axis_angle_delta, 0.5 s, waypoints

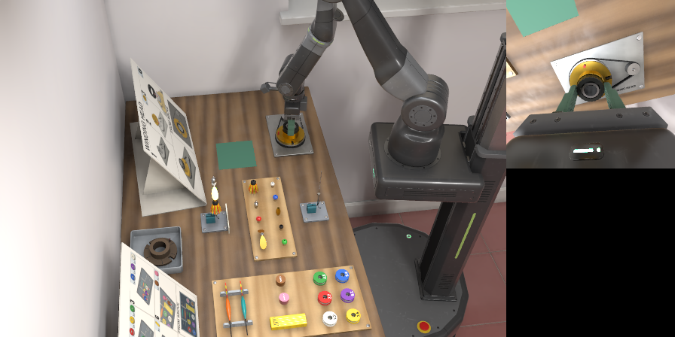R 415 -159 65, 0 0 -100, -3 -100 0, 51. Camera 467 1254 1341, 4 -69 -72, -100 -5 0

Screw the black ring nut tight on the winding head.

position: 0.1 0.0 0.0; rotation: 0.00 -0.02 1.00 17.6; gripper: 6.6
